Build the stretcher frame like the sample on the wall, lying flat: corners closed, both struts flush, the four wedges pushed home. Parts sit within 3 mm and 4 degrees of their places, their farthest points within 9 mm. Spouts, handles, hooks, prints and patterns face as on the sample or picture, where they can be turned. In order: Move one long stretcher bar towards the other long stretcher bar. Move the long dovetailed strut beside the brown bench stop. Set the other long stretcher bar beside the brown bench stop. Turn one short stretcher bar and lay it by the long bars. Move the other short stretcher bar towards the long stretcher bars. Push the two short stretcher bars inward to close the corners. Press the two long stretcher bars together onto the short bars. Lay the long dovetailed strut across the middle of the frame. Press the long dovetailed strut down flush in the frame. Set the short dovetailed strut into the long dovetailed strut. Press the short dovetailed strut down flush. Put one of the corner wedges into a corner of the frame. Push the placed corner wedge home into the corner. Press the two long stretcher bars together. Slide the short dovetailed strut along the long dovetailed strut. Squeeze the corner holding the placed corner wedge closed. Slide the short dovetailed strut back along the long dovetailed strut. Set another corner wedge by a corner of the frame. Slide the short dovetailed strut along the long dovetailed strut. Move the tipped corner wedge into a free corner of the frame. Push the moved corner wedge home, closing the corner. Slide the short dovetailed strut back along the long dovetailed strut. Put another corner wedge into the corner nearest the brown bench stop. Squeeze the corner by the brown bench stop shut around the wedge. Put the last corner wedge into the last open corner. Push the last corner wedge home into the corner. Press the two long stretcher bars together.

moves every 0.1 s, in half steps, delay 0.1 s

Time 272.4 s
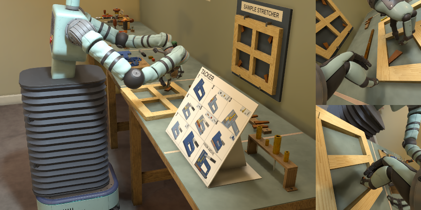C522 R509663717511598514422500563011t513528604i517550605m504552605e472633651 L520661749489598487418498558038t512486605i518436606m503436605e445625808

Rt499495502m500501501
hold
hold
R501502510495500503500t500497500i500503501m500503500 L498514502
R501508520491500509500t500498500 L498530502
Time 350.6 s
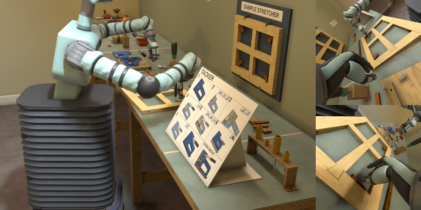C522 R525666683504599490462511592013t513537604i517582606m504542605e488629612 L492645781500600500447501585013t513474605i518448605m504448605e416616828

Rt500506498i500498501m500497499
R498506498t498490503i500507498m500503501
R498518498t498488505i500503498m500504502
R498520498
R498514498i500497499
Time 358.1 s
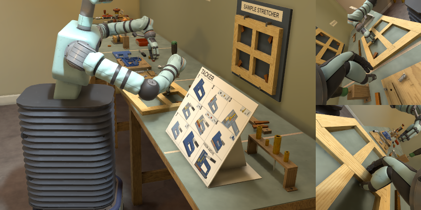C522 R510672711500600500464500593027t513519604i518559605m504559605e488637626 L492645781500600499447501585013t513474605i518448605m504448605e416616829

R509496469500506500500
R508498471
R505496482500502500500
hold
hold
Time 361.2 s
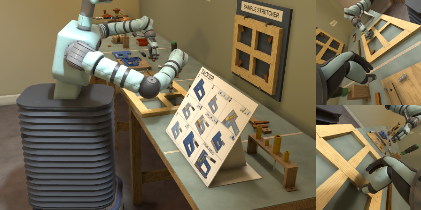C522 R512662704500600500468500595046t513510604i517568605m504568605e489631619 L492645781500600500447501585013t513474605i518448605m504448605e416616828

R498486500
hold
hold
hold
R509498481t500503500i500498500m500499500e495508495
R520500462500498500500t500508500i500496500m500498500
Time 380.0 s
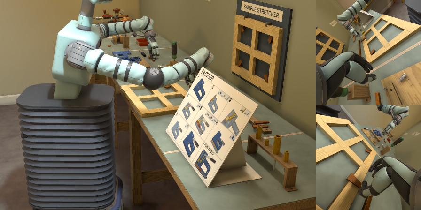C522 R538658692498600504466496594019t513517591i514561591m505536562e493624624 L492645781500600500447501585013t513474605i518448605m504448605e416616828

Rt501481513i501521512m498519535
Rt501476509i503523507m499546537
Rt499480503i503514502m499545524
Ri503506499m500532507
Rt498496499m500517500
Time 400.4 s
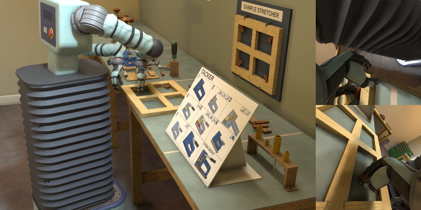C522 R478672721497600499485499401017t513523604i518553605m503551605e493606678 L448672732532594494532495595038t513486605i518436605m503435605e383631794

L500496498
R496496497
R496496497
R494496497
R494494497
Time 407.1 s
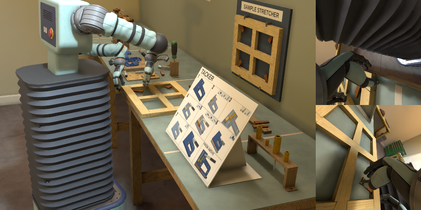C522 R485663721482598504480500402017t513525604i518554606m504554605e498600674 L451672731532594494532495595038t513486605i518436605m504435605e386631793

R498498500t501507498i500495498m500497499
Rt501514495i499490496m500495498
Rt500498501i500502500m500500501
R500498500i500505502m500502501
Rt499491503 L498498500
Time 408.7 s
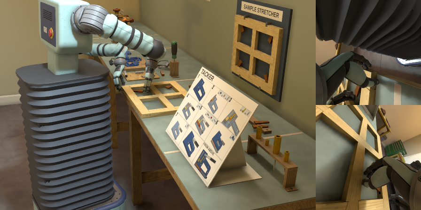C522 R486671722482598503480500402013t513527604i517552605m504552605e494607676 L451672732532594494532495595038t513486605i518436605m504435605e386631793

R482498501 L507498497
R484496502 L511496496
R486496502500500500500 L508496497500500500500m499500501
Lm497501501
L506498499
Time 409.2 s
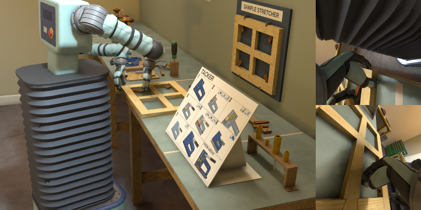C522 R483672722484599503480500402013t513527604i517552605m505552605e493607676 L452672731531595493533496594039t513486605i518436605m506434604e387631793

Rm498500501 Lm496502501
hold
R486498502 L512498498m495503501
R479498503m497499500 L514498498
R475498502 L514498498m494504501
R473498502
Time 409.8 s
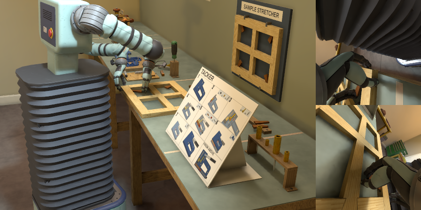C522 R482672722484599503481500402014t513526604i517552605m505553606e493607676 L452672731531595493534496594039t513486605i518436605m507433605e388630793

L513500496
Lm493506500
Lm493507500
Rm497501500
Rm497502500 L514500498m493508500
R477498503 L516500498m493508500
R471498502m496502501 L518498499m493509499
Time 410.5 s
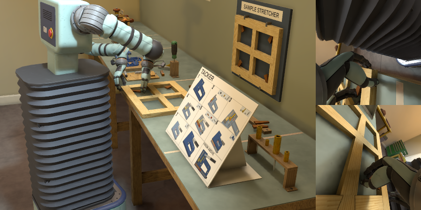C522 R481672722484599503481500402013t513526604i517552605m505551605e493608676 L452672731531595492535496594040t513486605i518436605m506432605e388630793

R467498501m496502501 L518498499
R467498501 Lm494510499
R473496502m496502501 Lm494509499
Rm496503502 Lm494509499
hold
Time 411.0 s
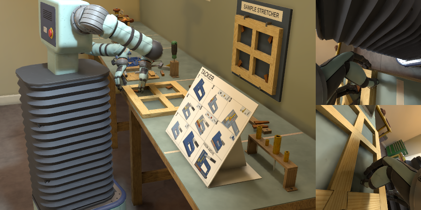C522 R478672722485599503481500402013t513526604i517552605m504551604e493608676 L453672731531595493535496594039t513486605i518436605m504434605e389630793

Rm496504502
Lm494509499
R475498502m496505502 L516498498
R473498504 L518498499m494509499
R498498498500500500500m495506502 L498498498500500500500
Lm493509499
Rm496506502 L504498499
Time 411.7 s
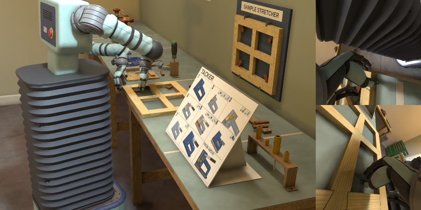C522 R479672722486599503482500402013t513526604i517552605m502551605e493608676 L452672731530595492537496593037t513486605i518436605m500438605e389630793

Lm497504499
Rm498507503 Lm498501500
R490496501 Lm498499500
Rm499507503 Lt500499500m499498501
R496498499m499507502 L502494500t500504500i500496500m498493501
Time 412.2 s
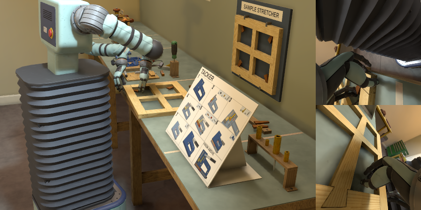C522 R479672722486599503482500402013t513526604i517552605m502551605e493607676 L452672731530595492537496593035t513486605i518436605m499441604e389630793

R505498497 L496494501t500499500i500499500m499493501
R513498496 L492496503t500505500i500496500m499492500
R519498495m501500500 L488498502t500505500i500495500m501491500
R515498496m502496499 L490498502m503494500
Rm502495498 Lt500503500m504497500
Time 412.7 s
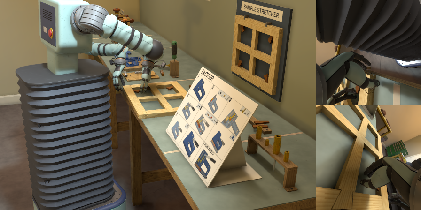C522 R482672722485599503481500402016t513526604i517552605m501557607e493607676 L450672732530595492535496593048t513491605i518430605m499429605e387630794

R500488498 L498488498m504500500
R498476498m501498499 L498476498
R498464498 L498464500
R498454498 L498456500
R498456498 L500456498
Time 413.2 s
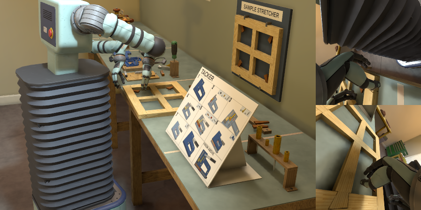C522 R483667722485599503481500402014t513526605i517552605m503552605e496604675 L450666732530595493535496593052t513493605i518429605m503428605e387628796

R498464500 L500464498
R500476500 L498478498
L498490498
R498496498
hold
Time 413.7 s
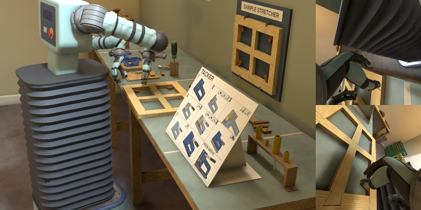C522 R483661722485599503481500402014t513526605i517552605m503552605e499598675 L450660732530595492535496593052t513493605i518429605m503428605e390625799

L498498500
R500498498500504500500
R503496496500512500500m500501500
R507496491500522498500t500499500i500501500
R512498488500530498500
R512498488500534498500t500498500i500502500m500501500
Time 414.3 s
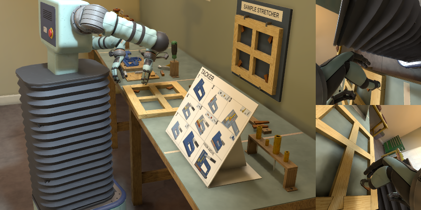C522 R484660721486599505469500405015t513526605i517553605m503553605e500598673 L450660732530595492535496593052t513493605i518429605m503428605e390625799

R512496488498536498500t500499500i500501500
R512496488498536498500t500498500i500502500m500502500
R512496488498538498500t500499500i501500500m500501500
R512496488500538498500t500498500i500502500m500502500
R514496486500536498500t501500500i500501500m500501500e503510468
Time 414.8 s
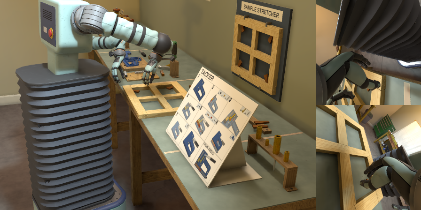C522 R488660718490599507441500419018t512524605i518554605m503555605e502598666 L450660732530595492535496593052t513493605i518429605m503428605e390625799

R514496486498536500500t500498500i500502500m500502500
R512496488498536500500t500499500i500501500m500501500
R512496488498538498500t500498500i500502500m500502500
R512498488498538498500t500499500i500501500m501500500
R512496488498536500500t500498500i500502500m500502500
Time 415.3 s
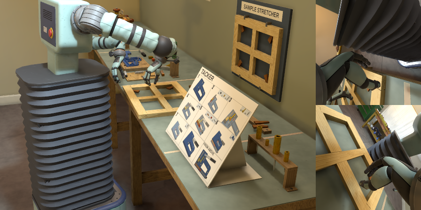C522 R492660715494599509416500445022t513522605i518556605m503557605e503599657 L450660732530595492535496593052t513493605i518429605m503428605e390625799

R512496488498536500500t500499500i500500499m499500500
R512496490498536500500t500498500i500502500m500502500
R512496488498538500500t500499500i500501500m500501500
R512496488498538500500t500498500i500503500m500502500
R512496488498536500500t500499500i500501500m500501500
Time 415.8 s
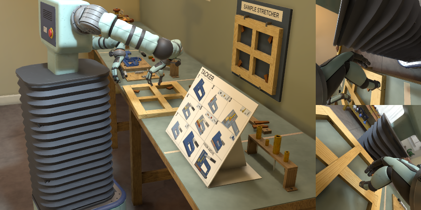C522 R496660711498600508402500482026t512520604i518559605m503559605e503599648 L450660732530595492535496593052t513493605i518429605m503428605e390625799

R514496488498536500500t500497500i500502500m500502500
R514496490498536500500t500499500i500500501m500501500
R512498490500536500500t500497500i500502500m500502500
R512496488500538500500t501500500i499500500m500501500
R512496488498538500500t500498500i500502500m500502500
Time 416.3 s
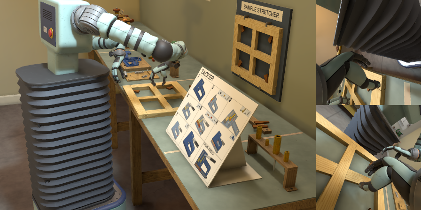C522 R500660708501600506401500517031t512518604i518561605m503561605e503599638 L450660732530595492535496593052t513493605i518429605m503428605e390625799

R512496490498536500500t501500500i500501500m500500499
R512496490498536502500t500497500i500503500m500502500
R512496490498538502500t500499500i500500499m500500501
R512498490498538500500t500497500i500502500m500503500
R512498488498536500500t500499500i501500500m500501500
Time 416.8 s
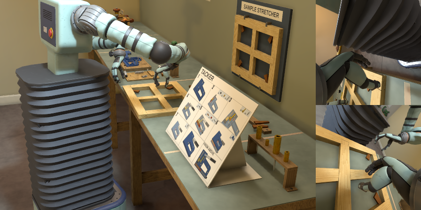C522 R504659705502600503414500551034t513516604i518562605m503563606e501599629 L450660732530595492535496593052t513493605i518429605m503428605e390625799

R514496488500536502500t500497500i500503500m500503499
R514496490500538502500t500499500i500501500m500501500
R512496490498538500500t500498500i500503500m500502500
R512496490498536502500t500499500i500501500m500501500
R514496490500536502500t500498500i500502500m500502500
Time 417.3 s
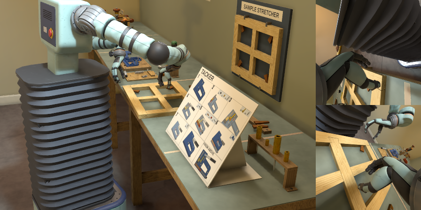C522 R508659702502600501437500578039t512514604i518565605m503565605e498597621 L450660732530595492535496593052t513493605i518429605m503428605e390625799

R512496490500536502500t500499500i500501500m500501500
R512496488500536500500t500498500i500502500m500502500
R512496490500536500500t500499500i500501500m501500500
R509496491500528502500t500498500i500502500m500501500
R505496495500520502500i500501500m500501500
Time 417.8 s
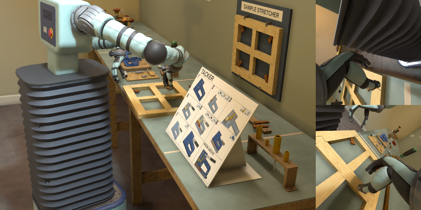C522 R512659699500600500467500594043t512512604i518567605m504567605e496595614 L450660732530595492535496593052t513493605i518429605m503428605e390625799

R502496498500512500500
hold
hold
R498500500
R496518499
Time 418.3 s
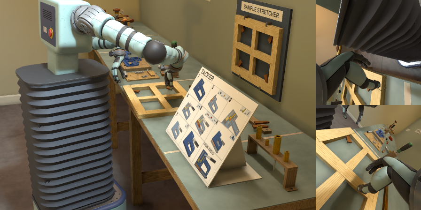C522 R513659698500600500474500597045t512511604i518568605m503568605e496594612 L450660732530595493535496593052t513493605i518429605m503428605e390625799

R496534499
R498540500
R498538500
R496532501
R496526499
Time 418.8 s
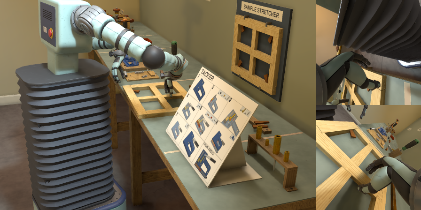C522 R513669698500600500474500596045t512511604i518568605m503568605e494599614 L450660732530595493535496593052t513493605i518429605m503428605e390625799

R496514499
R498502500
hold
Rt500503500i500497500m500497500
Rt500505500i500495500m500495500
Rt500505500
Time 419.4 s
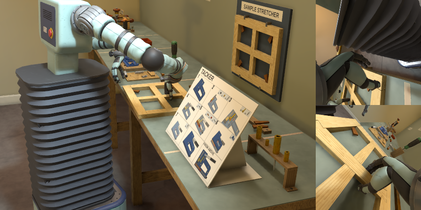C522 R513672698500600500474500596042t512512604i518566605m504567605e493602615 L450660732530595493535496593052t513493605i518429605m503428605e390625799

Rt500505500i500495500m500495500
Rt500504500i500495500m500495500
Rt500504500m500495500
Rt500504500i500496500m500495500
Rt500502500i500499500m500499500
R498498500t501508498i500495499m500498499
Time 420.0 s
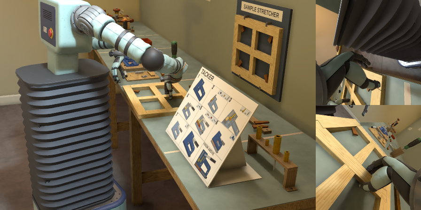C522 R513672698500600500474500596030t512518605i518560605m504560606e493602615 L450660732530595492535496593052t513493605i518429605m503428605e390625799

Rt501515496i499491498m500496498
Rt501516496i499490497m500495498
Rt501516496i499489497m500493498
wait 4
R498496502
R496496512
R493496521498498500500
R490496525498496500500e513500524
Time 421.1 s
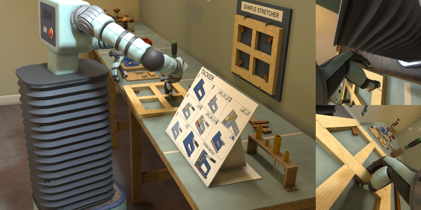C522 R512672700500600500473500596027t512519604i517559605m503559605e494602615 L450660732530595493535496593052t513493605i518429605m503428605e390625799

R490496527500494500500
R490496527
R491496523500496500500
R494496511
hold
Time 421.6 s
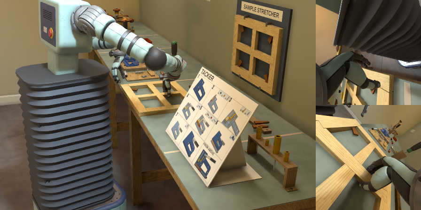C522 R511672706500600499469501595027t512519604i517559605m503559605e496603621 L450660732530595493535496593052t513493605i518429605m503428605e390625799

hold
hold
hold
R498496502
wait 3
Rt500508498i500495499m500497499
Rt500501500i500499500m500499500
Rt500499500i500501500m500501500
Rt500499500i500502500m500502500
R498496500t500499500i500502500m500503500
Rt500498500i500503500m500503500
Rt500493500i500507500m500507500
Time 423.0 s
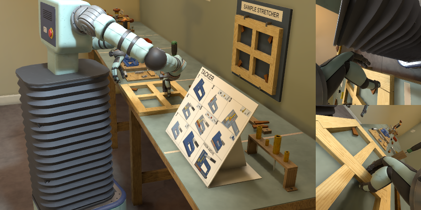C522 R510672707500600499469500595032t512517604i517561605m503561605e496603621 L450660732530595493535496593052t513493605i518429605m503428605e390625799

hold
Rt501496500
hold
hold
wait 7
R498490500
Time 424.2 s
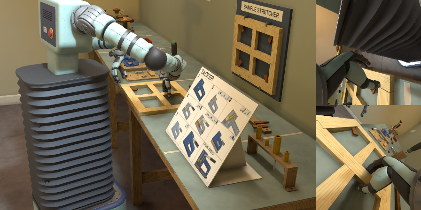C522 R510671707500600499469500595045t513511605i517567605m503568605e496603621 L450660732530595492535496593052t513493605i518429605m503428605e390625799

R498476500
R498462500
R498452500
R498450500
R498456500
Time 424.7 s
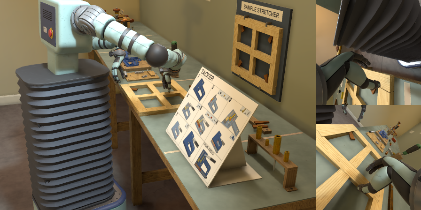C522 R511663707500600499469501595045t513511605i517567605m503568605e497599620 L450660732530595492535496593052t513493605i518429605m503428605e390625799

R498472502
R498486500
hold
hold
hold
R499480496500502500500 L513486510500496502500e510496501
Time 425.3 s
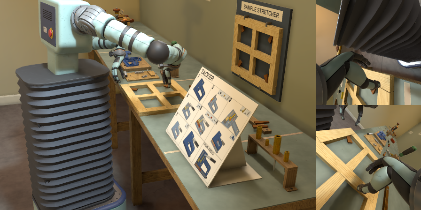C522 R511658707500600499469501595045t513511605i517567605m503568605e498596619 L450660732530595492535496593052t513493605i518429605m503428605e390625799

R501458492500504500500 L529472522501490504500e521486507
R506436487500506500500 L545460535501486506500
R507418481500508500500 L558450543501482508500
R507408479500510500500 L566442548501478508500
R509404477500510500500 L569440551499478508500
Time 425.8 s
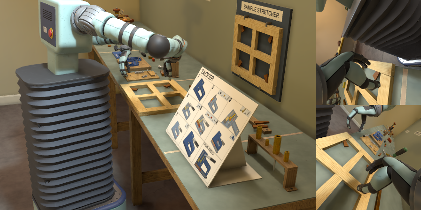C522 R512648704500600500473500596045t513511605i517567605m503568605e499587614 L458654738527596495528497596052t513493605i518429605m503428605e397619802

R509402477500510500500 L569440553499478508500
R507404477500510500500 L569440553499478508500
R509402479500510502500 L569440553499478508500
R509402479500508502500 L569440553499478508500
R509402477500508500500 L567440552499478508500
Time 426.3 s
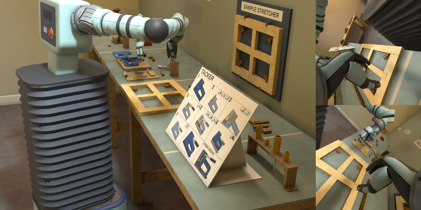C522 R515622698500600500482500598045t513511605i517567605m503568605e497570607 L478638752519598499507500600052t513493605i518429605m503428605e410604805

R507402477500510500500 L567440552499478508500
R507404479500510500500 L569440553499478508500
R507404479500510500500 L569440553499478508500
R509408479500510500500 L565444550497478508500
R507416481500508502500 L558448547497480506500
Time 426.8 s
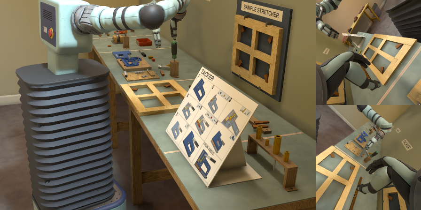C522 R518593691500600500492500600045t513511605i517567605m503568605e492557602 L499621768508600500484501599052t513493605i518429605m503428605e424588802

R504434486500506502500 L543460537499484504500
R501454490500504500500 L529472524500490502500
R499478496 L512484512500494500500
R496492499
hold
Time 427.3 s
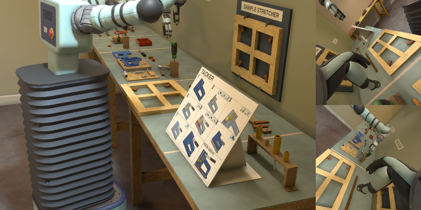C522 R520578688500600500498500600045t513511605i517567605m503568605e491552602 L511612776504600498472503596052t513493605i518429605m503428605e433578795

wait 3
L496498501
hold
R496498501
hold
hold
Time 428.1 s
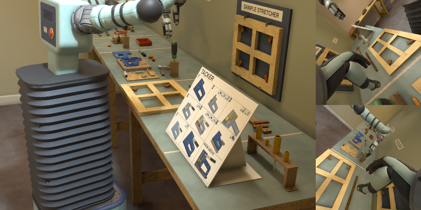C522 R520578688500600500497500600045t513511605i517567605m503568605e491552602 L511612777504600499471502596052t513493605i518429605m503428605e433578795

hold
B500494499
B500483496
B500472493
B500461491
B499452489
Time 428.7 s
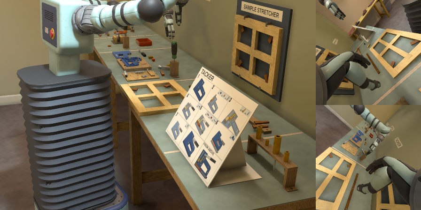C522 R523578680500600499499501600045t513511605i517567605m503568605e493552595 L516612769505600498473503596052t513493605i518429605m503428605e438578789

B499445487
B499440486
B499436485
B499436485
B499437485
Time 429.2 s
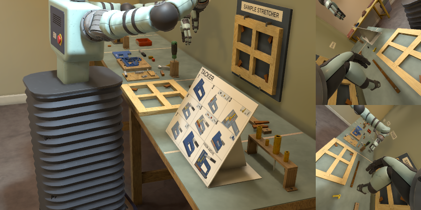C522 R539578643500600500504500600045t513511605i517567605m503568605e503552563 L536612732504600498478502598052t513493605i518429605m503428605e458578760

B499441486
B499447487
B500454489
B500464491
B500474494
